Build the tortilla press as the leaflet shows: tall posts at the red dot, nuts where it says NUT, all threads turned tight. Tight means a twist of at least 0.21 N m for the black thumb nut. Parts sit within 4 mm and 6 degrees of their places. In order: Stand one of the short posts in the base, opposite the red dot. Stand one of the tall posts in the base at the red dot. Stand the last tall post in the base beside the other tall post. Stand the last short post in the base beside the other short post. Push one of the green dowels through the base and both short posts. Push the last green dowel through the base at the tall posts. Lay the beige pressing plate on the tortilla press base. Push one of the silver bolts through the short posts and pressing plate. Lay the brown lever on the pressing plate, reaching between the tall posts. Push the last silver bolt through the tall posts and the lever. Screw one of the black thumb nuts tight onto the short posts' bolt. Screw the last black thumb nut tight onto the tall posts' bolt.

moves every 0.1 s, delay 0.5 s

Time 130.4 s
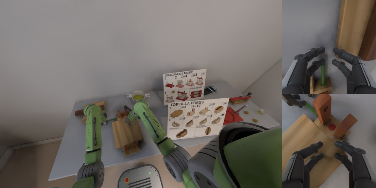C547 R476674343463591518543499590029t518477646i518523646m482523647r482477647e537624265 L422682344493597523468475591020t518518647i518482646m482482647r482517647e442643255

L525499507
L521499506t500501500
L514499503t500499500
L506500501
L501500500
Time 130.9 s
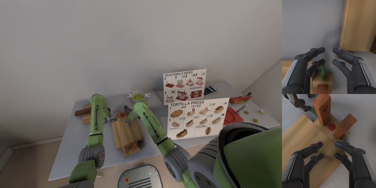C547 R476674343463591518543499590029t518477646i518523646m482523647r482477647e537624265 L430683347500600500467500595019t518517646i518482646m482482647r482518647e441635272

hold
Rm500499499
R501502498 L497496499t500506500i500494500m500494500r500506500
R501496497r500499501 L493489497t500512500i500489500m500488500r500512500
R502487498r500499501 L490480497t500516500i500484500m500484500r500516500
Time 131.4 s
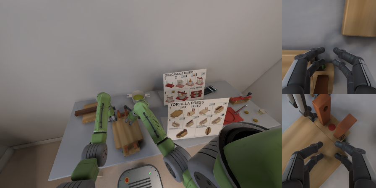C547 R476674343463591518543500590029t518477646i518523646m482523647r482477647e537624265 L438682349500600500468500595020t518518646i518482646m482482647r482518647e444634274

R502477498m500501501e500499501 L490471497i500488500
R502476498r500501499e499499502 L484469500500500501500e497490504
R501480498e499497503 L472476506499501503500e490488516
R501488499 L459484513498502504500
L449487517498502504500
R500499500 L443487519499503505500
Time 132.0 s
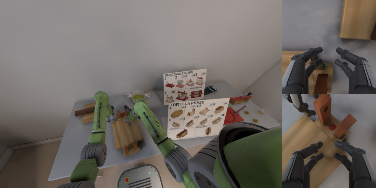C547 R476672342463591517543500590029t518477646i518523646m482522646r482476647e538623264 L435678348501600500468500595040t518528646i518473646m482473647r482527647e443633273

L441487519499503505500
L445487517499503505500
L451488515500502505500
L462491512500502504500
L473493508500502503500
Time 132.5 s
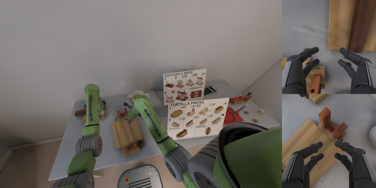C547 R477664342463591518543500590029t518477646i518523646m482523647r482477646e537622265 L418667353496600498470501595053t518534646i518466646m482466647r482534647e436626282

L485496505
L494498502501500502500
hold
hold
hold
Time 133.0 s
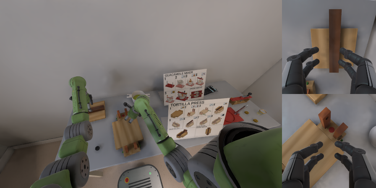C547 R477664342463591518543500590029t518477646i518523646m482523647r482477646e538622264 L390661362489599496474501597053t518535646i518466646m482466647r482534647e423614295

hold
L502499498
hold
hold
hold
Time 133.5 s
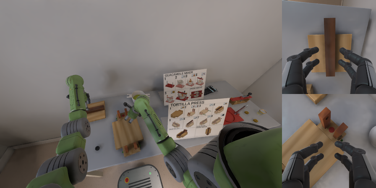C547 R477664342463591518543500590029t518477646i518523646m482523647r482477646e538622264 L386661364487599496475500597053t518535646i518466646m482466647r482534647e423614295

L501509500500499500500
L502520501500498500500
L503531503500497500500
L502534503500497501500
L502530501
L501522500
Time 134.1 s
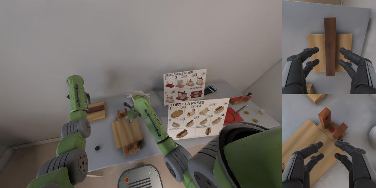C547 R477664342463591518543500590029t518477646i518523646m482523647r482477646e538622265 L387661364487599497475500597053t518535646i518466646m482466647r482534647e423614295

L501511499
hold
hold
hold
hold
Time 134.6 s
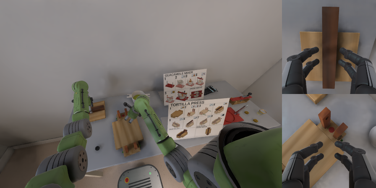C547 R477664341464591518543500590029t518477646i518523646m482523647r482477646e538622264 L388676365487599495471501596053t518535646i518466646m482466647r482534647e423617295

hold
hold
L500498499
hold
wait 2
Lt500495500i500505500m500506500r500494500
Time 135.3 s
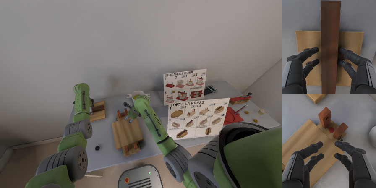C547 R477664342463591518543500590029t518477646i518523646m482523647r482477646e538622264 L388678365487599496471500596053t518535646i518466646m482466647r482534647e424617295

Lt500489500i500511500m500511500r500489500
Lt500490498i500515497m500516497r500484497
Lt500499500i500501500m500501500r500499500
Lt500495499i500506499m500507498r500493498
Lt500479493i500528490m500528489r500471489
Lt500464484i500547474m500548473r500451473
Lt500459477i500553464m500554463r500445463
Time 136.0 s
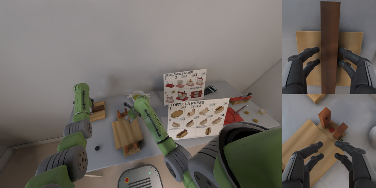C547 R477664342463591518543500590029t518477646i518523646m482523647r482477646e538622264 L387678365487599496471500596045t518530646i518469646m482470647r482530647e423617295

L501493499t500463480i500550468m500550467r500449467
L501484499t500467483i500546473m500547472r500453472
L501475500t500470486i500543477m500544476r500456476
L501472499t500471487i500542478m500542478r500458478
L502476498t500472488i500541480m500541479r500459479
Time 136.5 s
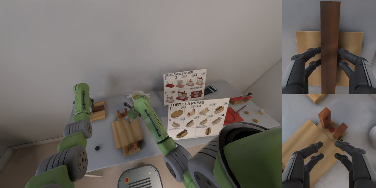C547 R477664341463591518543500590029t518477646i518523646m482523647r482477646e538622264 L387678365487599496471500596033t518525646i518475646m482476646r482525646e424617295

Lt500473488i500540480m500540479r500460479
Li500539480m500540480r500461480
Lt500474489i500539481m500539481
Lr500461481
R500496503 L498494495501497499500
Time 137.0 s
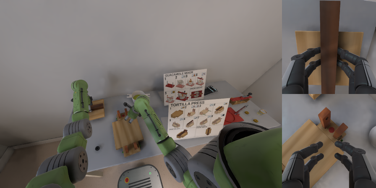C547 R477664341464591518543500590029t518477646i518523646m482523647r482477646e538622264 L388670365486599496471500596033t518524645i518475646m482475646r482524646e424616295

R499490511501501501500e494502511 L494490489501491499500
R498481522503502502500e491503519 L487485480501483499500
R496473534504503502500 L480481471501476498500i500538482r500462481
R495466543505503502500 L475477466502471498500
R494462549506504503500 L472475462501468498500
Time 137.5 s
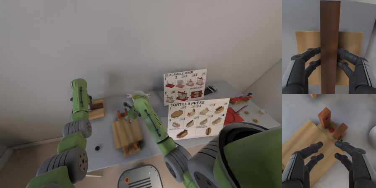C547 R477664341464591517543500590029t518477646i518523646m482523647r482477646e538622264 L388669364486599495471500596033t518524645i518475646m482475646r482524646e424615295

R494459553507504503500 L472474461500466498500
R494458553507504503500 L472474461500466498500
R495460551507504503500 L472474461500466499500
R495464546506503504500 L472474460499467499500
R496471536505503503500 L472474460499467499500
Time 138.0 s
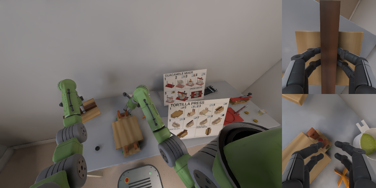C547 R475652358462589524546496588029t518477646i518523646m482523647r482477646e533620275 L378661352491599494437499577033t518524645i518475646m482475646r482524646e419616289

R498479525504502502500 L473474461498466499500
R500487514503501501500 L473474461498467500500
R501494505502501501500 L475475463498469500500
L480479469498474500500
L486483478498481500500
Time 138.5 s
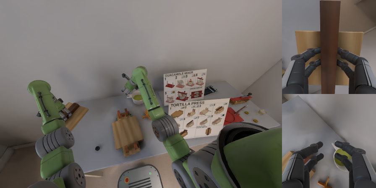C547 R471632385458584535552490585029t518477646i518523646m482523647r482477646e526609295 L363650332498599490404501527033t519524645i518475646m482475646r482525646e412609280

Re499501501 L492489487499489501500e494485497
L498494495
hold
hold
hold
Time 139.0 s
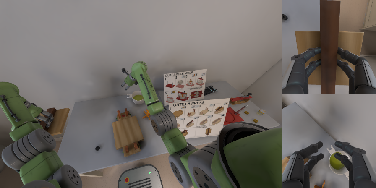C547 R470628391458582539554488583029t518477646i518523646m482523647r482477646e525605301 L350639314505599487404501474033t519524645i518475646m482475646r482525646e404595272

hold
R502498498
R503498498 L502496498
hold
hold
R502499498 L502496499
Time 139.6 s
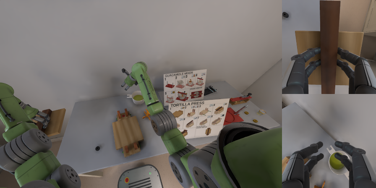C547 R470629391458582539554488583029t518477646i518523646m482523647r482477646e525606300 L348639312505599487405500468033t519524645i518475646m482475646r482525646e403592271

hold
B500499500
B499496500
B498489500
B496480500
B495470500
B493463500
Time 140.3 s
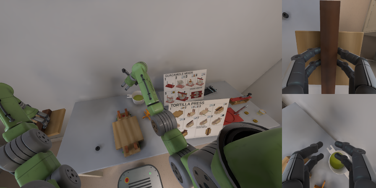C547 R470628391458582539554488583029t518477646i518523646m482523647r482477646e525606300 L348638312505599487405500468033t519524645i518475646m482475646r482525646e403592271

B491456500
B490449500
B489444500
B489439501
B488435501
